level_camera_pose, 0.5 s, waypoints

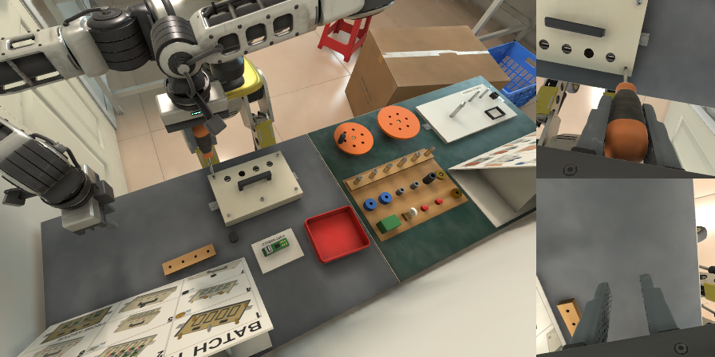R -308 538 191, 0 100 0, -40 0 92, 30. L -113 444 328, 0 100 1, -93 0 -37, 29. Base. Camera 1451, 4 88 48, 100 -5 0
R423635298500600500460500592030 L472611332500600501407500463029 B500500500

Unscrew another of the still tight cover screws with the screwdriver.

L472611332501600501431500572001
